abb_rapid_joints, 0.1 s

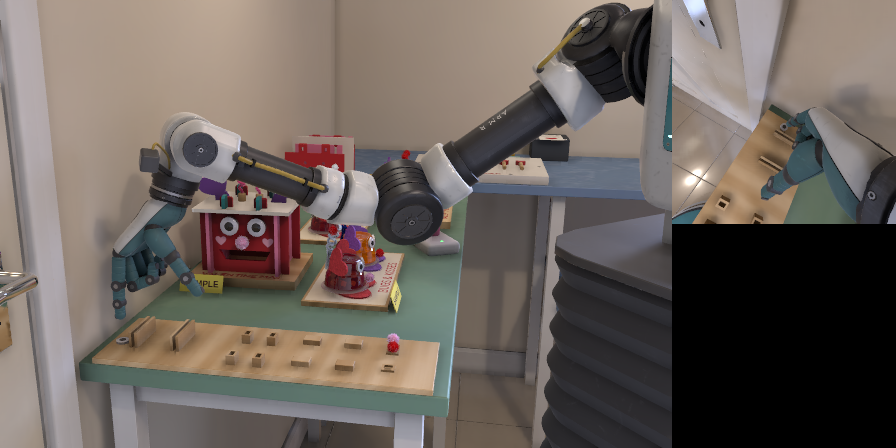R joints 40 30 73 26 -92 33, 558 -441 73, -14 37 -92, 77 -54 -34, 71, tips 15 -12 123, 16 105 124, 6 43 74, -10 40 66, -21 39 59. Torso joints 360. Base. Camera 784 486 434, -46 -85 -27, -88 48 0
MoveAbsJ [39.9,29.7,73.1,26.3,-92.3,32.8], vmax, fine, tool0;
g_MoveTo 71.3;
Set_thumb [15.1,-12.1,123.0];
Set_index [15.6,105.4,123.8];
Set_middle [6.4,43.2,74.0];
Set_ring [-10.1,39.9,65.8];
Set_little [-21.1,39.0,59.2];
Set_torso [360.0];
Set_base [0.0,0.0,0.0];

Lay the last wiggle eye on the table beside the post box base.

MoveAbsJ [39.3,29.3,72.5,26.0,-91.1,32.6], vmax, fine, tool0;
Set_thumb [15.1,-11.6,123.1];
Set_index [15.6,105.3,123.8];
Set_middle [6.4,43.2,73.2];
Set_ring [-10.2,40.3,65.6];
Set_little [-21.4,39.1,58.7];
Set_base [0.0,-0.2,0.0];
